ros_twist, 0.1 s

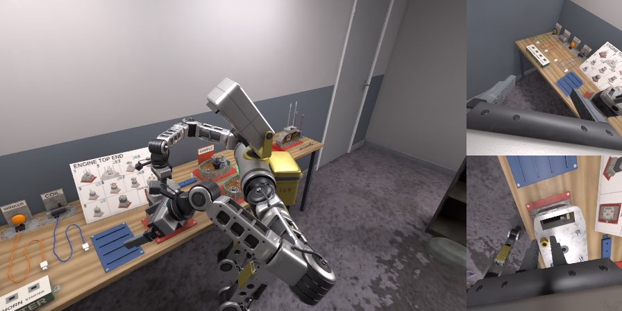R 429 -71 238, 0 0 -100, 53 -85 0, 23. L 404 347 421, 80 -17 -58, -21 -98 1, 110. Base. Camera 228 847 893, -10 -88 -47, -99 9 4

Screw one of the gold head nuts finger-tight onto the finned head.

right_twist: {linear: {x: 0.002, y: 0.000, z: 0.007}, angular: {x: 0.00, y: 0.00, z: 2.18}}
right_gripper: {position: 0.023}
left_twist: {linear: {x: 0.000, y: 0.000, z: 0.000}, angular: {x: 0.00, y: 0.00, z: 0.00}}
left_gripper: {position: 0.110}
cmd_vel: {linear: {x: 0.000, y: 0.000}, angular: {z: 0.00}}
